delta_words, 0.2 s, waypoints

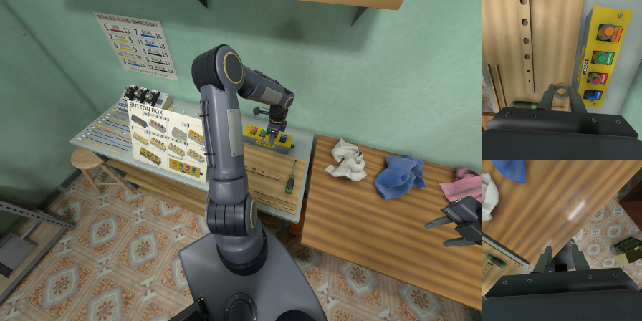R 535 495 103, 0 100 0, 44 0 -90, 39. L 145 610 542, -1 100 0, 36 1 93, 29. Base. Head 60 55. Camera 1531, 0 82 57, 100 0 0

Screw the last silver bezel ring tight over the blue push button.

R near 1 ccw 1 L right 66 down 12 away 56 tipaway 1 ccw 36 close 28 B500500500
